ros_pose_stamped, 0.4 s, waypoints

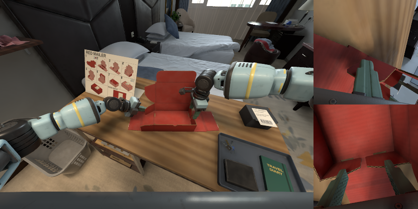R 551 -202 79, 2 0 -100, 100 1 2, 64. L 603 69 37, 33 -73 -60, 26 -53 80, 0. Base. Head 0 47. Camera 183 1 529, 68 0 -73, 0 -100 0
right_pose: {position: {x: 0.5509, y: -0.2016, z: 0.0789}, orientation: {x: 0.705, y: 0.709, z: 0.005, w: 0.007}}
right_gripper: {position: 0.0637}
left_pose: {position: {x: 0.6031, y: 0.0686, z: 0.0369}, orientation: {x: 0.871, y: 0.197, z: 0.091, w: 0.440}}
left_gripper: {position: 0.0000}
base: {forward: 0.0000, left: 0.0000, turn_left: 0.000}
head: {pan: 0.000, tilt: 0.819}

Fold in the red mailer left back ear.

right_pose: {position: {x: 0.5528, y: -0.2037, z: 0.0650}, orientation: {x: 0.705, y: 0.710, z: -0.003, w: 0.001}}
right_gripper: {position: 0.0652}
left_pose: {position: {x: 0.5731, y: 0.0286, z: 0.0369}, orientation: {x: 0.939, y: 0.033, z: 0.182, w: 0.292}}
left_gripper: {position: 0.0003}
base: {forward: -0.0004, left: 0.0001, turn_left: 0.000}
